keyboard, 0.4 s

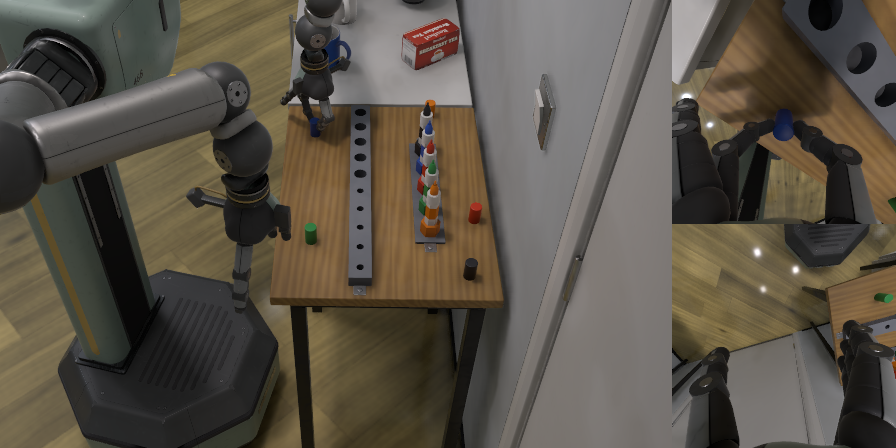R -126 895 765, 0 100 0, 25 0 97, 126, tips 0 -75 145, 23 74 147, 0 74 147, -23 74 147. L -54 1118 1381, -1 100 0, 59 1 -81, 17, tips 0 18 144, 23 -95 135, 0 -17 146, -23 -96 135. Base. Camera 1156, -1 73 69, 100 1 0

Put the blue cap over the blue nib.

L> d4 r38 s1 q7 x14 thumb 0 8 4 index 0 5 2 middle 0 -12 6 ring 0 5 3
